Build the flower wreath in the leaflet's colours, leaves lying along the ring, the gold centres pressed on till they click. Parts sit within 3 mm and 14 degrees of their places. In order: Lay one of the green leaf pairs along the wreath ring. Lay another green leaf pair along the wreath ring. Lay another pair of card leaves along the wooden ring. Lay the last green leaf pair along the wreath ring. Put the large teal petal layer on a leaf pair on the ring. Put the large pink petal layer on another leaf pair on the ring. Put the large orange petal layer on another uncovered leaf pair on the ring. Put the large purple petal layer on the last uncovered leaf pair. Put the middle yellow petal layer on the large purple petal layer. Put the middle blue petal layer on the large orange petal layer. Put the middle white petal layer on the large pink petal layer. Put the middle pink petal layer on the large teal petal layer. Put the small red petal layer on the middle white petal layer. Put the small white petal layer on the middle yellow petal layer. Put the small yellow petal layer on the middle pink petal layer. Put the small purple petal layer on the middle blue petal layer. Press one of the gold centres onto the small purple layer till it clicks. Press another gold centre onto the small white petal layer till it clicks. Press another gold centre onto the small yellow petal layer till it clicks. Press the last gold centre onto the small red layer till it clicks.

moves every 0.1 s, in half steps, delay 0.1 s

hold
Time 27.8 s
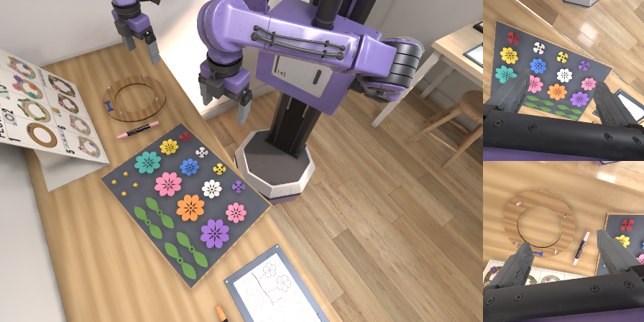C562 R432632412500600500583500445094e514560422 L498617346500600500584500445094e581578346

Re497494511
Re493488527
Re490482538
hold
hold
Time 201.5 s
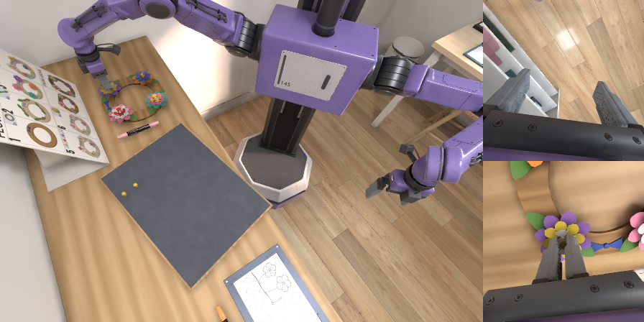C562 R382676422500600500553500415012e455582407 L620666309500600500598500480094e688614357

hold
hold
R500512500
R500502500
R500496500
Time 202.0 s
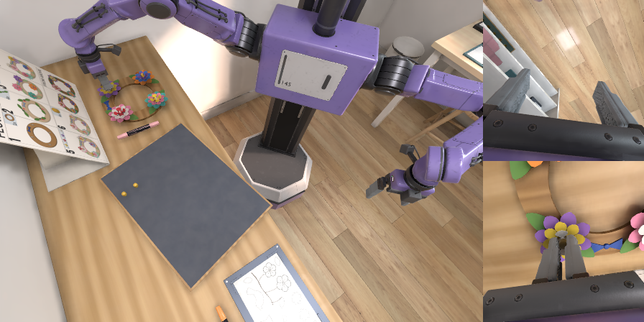C562 R382676422499600500553501415012e455583407 L620666309500600500598500480094e688614357

R500490500
hold
hold
hold
R500498500
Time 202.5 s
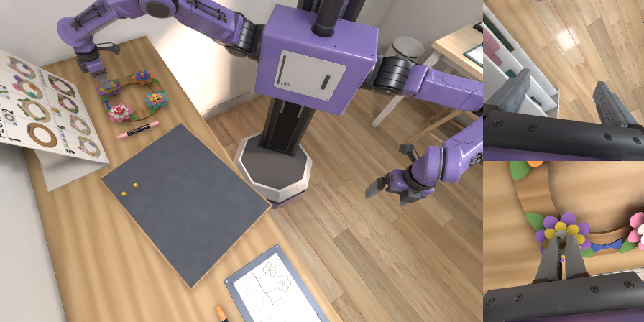C562 R382675422500600500553500415012e455582408 L620665309501600500598499480094e688614357

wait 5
R501498501
hold
hold
R501498499
hold
R501502499
R500508500
hold
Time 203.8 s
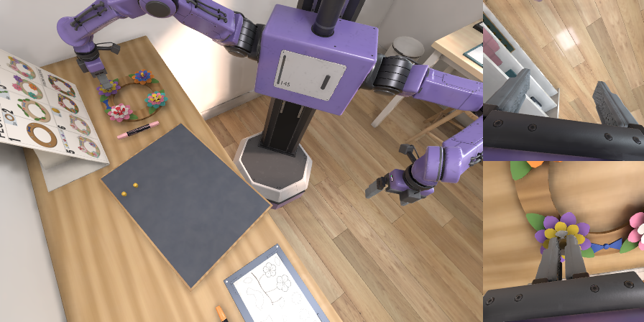C562 R382675421500600500553500415012e456581408 L620666309501600500598499480094e688614357

R500506500499500499510
R501502501500500500506
R503500500
R507486490
R518468476
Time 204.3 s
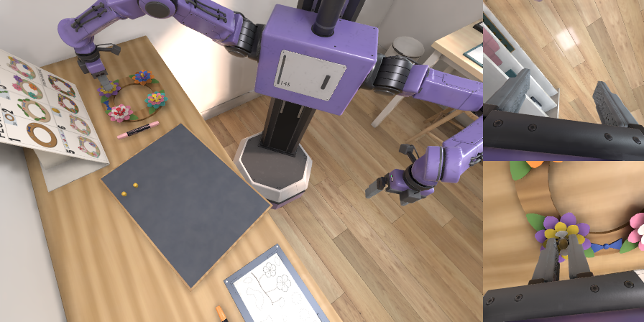C562 R382676422500600500553500415018e455582408 L620666309501600500598499480094e688614357

R537464446
R558470417500500500510e559466452
R574484395e569470439
R579494384e572476436
R578500383e571482441
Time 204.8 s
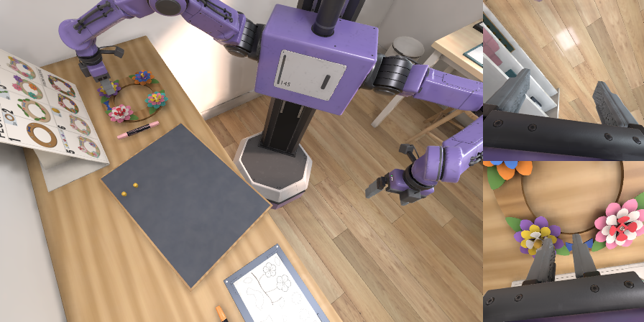C562 R390671410500600500553500415028e464576401 L620665309501600500598499480094e688614357

R575502380e569488445
R574502378e568494449
R572502377e565498452
R569500374e561504456
R567500374499500499500e557508458
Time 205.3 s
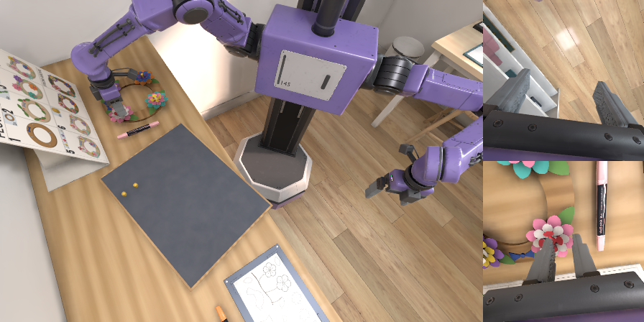C562 R406671385500600500553501415028e479574389 L620666309501600500598499480094e688614357

R562502373
R558502371
R552502369
R548502367
R543500364e521536462
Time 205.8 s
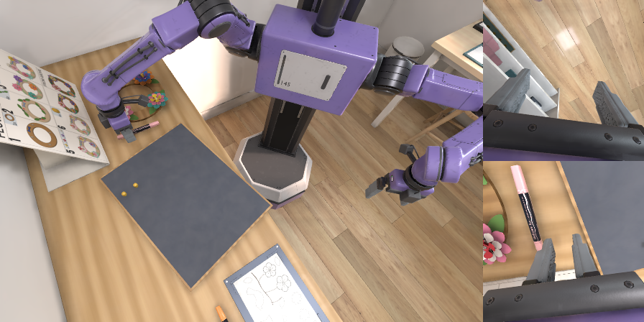C562 R419671358500600500552500415028e490577381 L620666309501600500598499480094e688614357

R537502364e513542462
R530508366e501550462
R521516371e487558465
R513528400
R506538432
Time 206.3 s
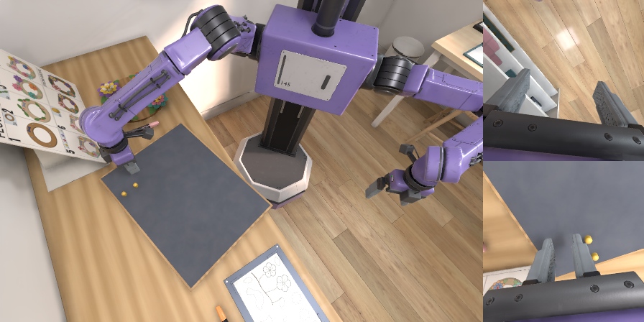C562 R427672330500600500553500415028e492586373 L620666309501600500598499480094e688614357

R501532465
R500520486
hold
hold
hold
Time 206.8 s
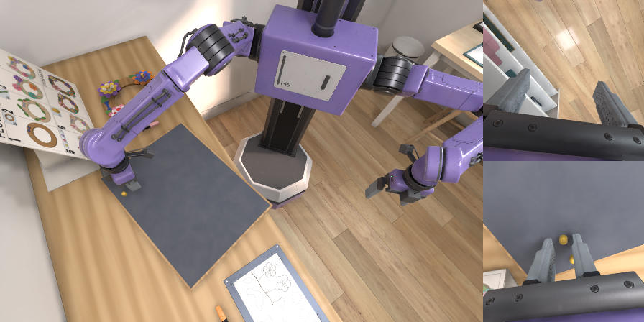C562 R428678321500600500553500415028e489592370 L620666309501600500598499480094e688614357

hold
R497514500
R497526500
R497528500
hold
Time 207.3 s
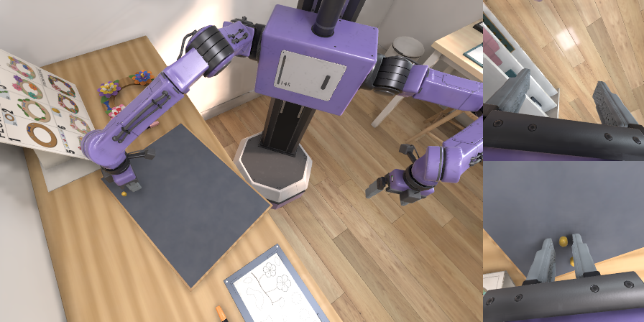C562 R427680321500600500553500415028e489593369 L620666309501600500598499480094e688614357

hold
hold
R501500501500500500472
hold
R500500500
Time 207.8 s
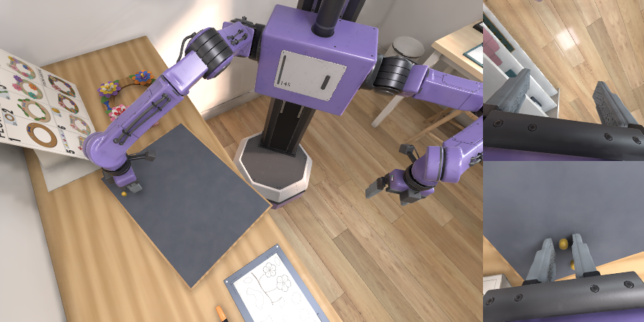C562 R427682321500600500553500415014e488594369 L620666309501600500598499480094e688614357

hold
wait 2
R500470506
R501444518
R503430554
R504440592e537430534
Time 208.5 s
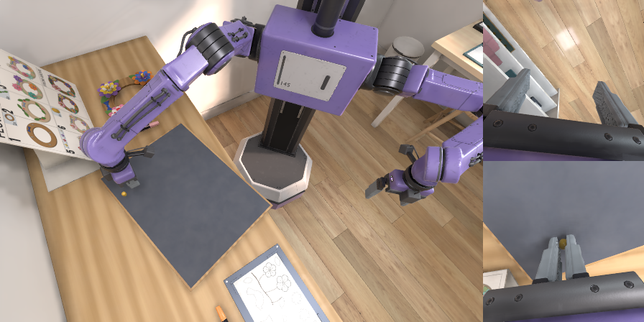C562 R427676323500600500553500415012e489592370 L620666309501600500598499480094e688614357

R504462623e540430537
R504480640e535436538
R504494646e528442540
R504500648e521448541
R504500648e514454542
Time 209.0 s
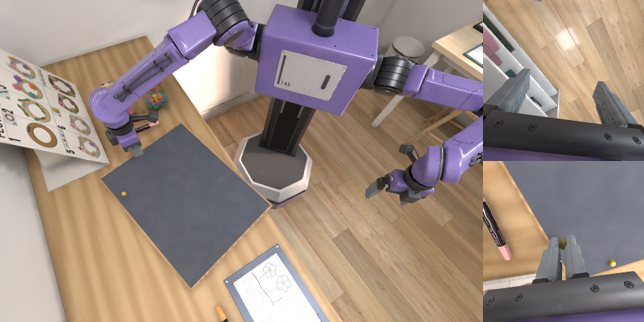C562 R428670348500600499553499415012e496578378 L620666309501600500598499480094e688614357

R504500648e510458544
R504500648e504462544
R505502647e500464545
R505502647e494466545
R505502647e489470545
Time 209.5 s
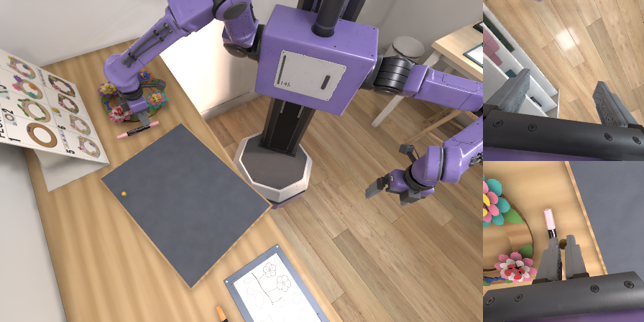C562 R429670379500600499553499415012e498569387 L620666309501600500598499480094e688614357

R505504644e483474545
R504508637e477478542
R504516612
R503520582
R503518548
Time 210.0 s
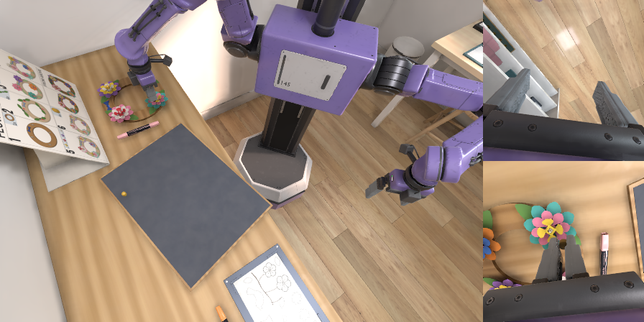C562 R429671406500600499553499415012e494563397 L620665309501600500598500480094e688614357

hold
hold
hold
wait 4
R497502500
hold
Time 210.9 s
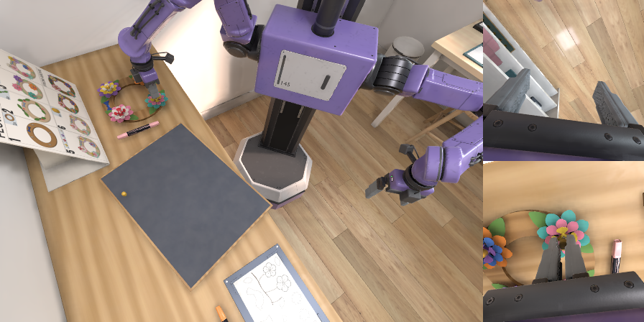C562 R430673410500600500553500415012e492563399 L620666309501600500598499480094e688614357

hold
hold
hold
R503504500
R504510499
R504514499
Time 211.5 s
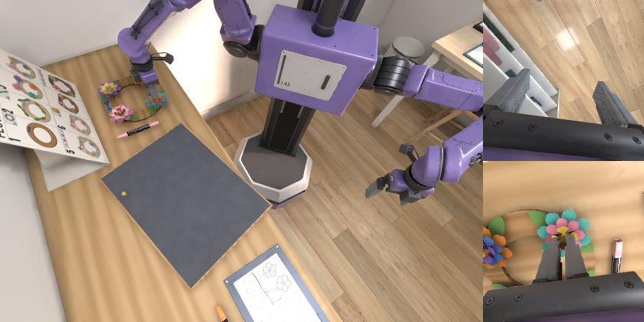C562 R429674410500600500553500415012e491563398 L620666309501600500598499480094e688614357

R501516499
hold
hold
R500502500
hold
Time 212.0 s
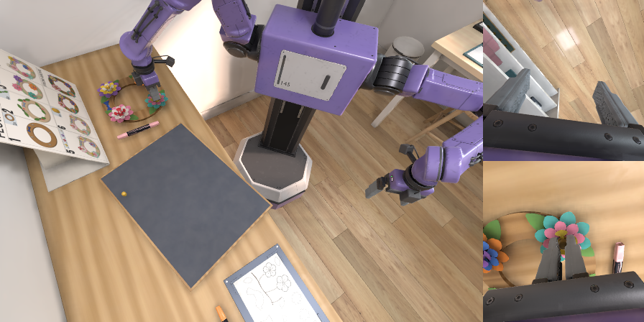C562 R430676410500600500553500415012e490563398 L620666309501600500598499480094e688614357

hold
R500506500
R500512500
R500516500
R500520500
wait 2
